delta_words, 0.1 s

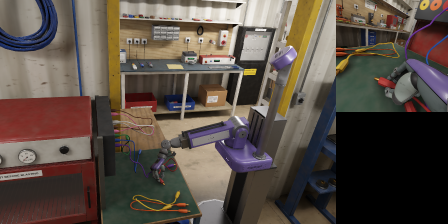R 33 1138 1270, 22 89 -40, -74 -11 -66, 15, tips 15 32 122, 24 63 123, 7 60 123, -8 29 66, -17 31 58. Base. Camera 1157, 3 45 89, 100 -8 0

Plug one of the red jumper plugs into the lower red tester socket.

R up 34 away 5 tipright 3 close 15t503524490i498487497m499488495r500500497l500501500 B500500500
